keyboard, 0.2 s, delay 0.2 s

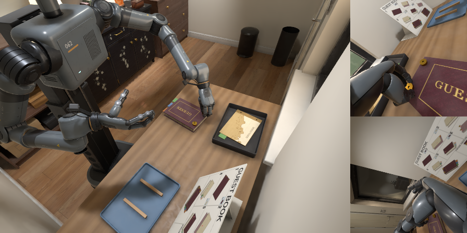R -149 449 481, 66 -21 72, 74 38 -56, 96, tips 17 -13 122, 29 106 123, 6 107 125, -18 107 121. L 118 767 733, -1 100 0, -35 -1 94, 16, tips 17 -33 122, 25 -65 124, 6 -65 124, -14 -43 57. Camera 812, -4 73 68, 100 5 0

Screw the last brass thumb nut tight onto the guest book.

L> a1 r1 q13 j1 z9 thumb 0 6 0 index 0 -5 0 middle 0 -4 0 ring 0 -1 1
